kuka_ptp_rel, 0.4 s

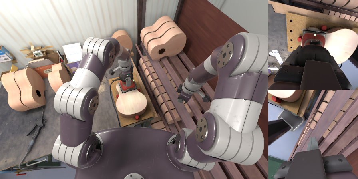R joints 14 2 39 115 0 23 -73, 333 -257 1019, 1 0 -100, 86 -50 1, 0. L joints -15 41 26 73 2 41 -56, 507 63 964, -2 -2 -100, -94 -35 2, 80. Torso joints 800. Base. Camera 12 0 1660, 52 1 -86, 2 -100 0

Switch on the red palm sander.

R: PTP_REL {A1 0.00, A2 0.07, A3 -0.02, A4 -0.07, A5 0.00, A6 0.05, A7 -0.01}
R: GRIP(0.3)
L: PTP_REL {A1 -1.09, A2 -11.17, A3 6.84, A4 13.69, A5 0.54, A6 -9.35, A7 0.46}
L: GRIP(69.8)
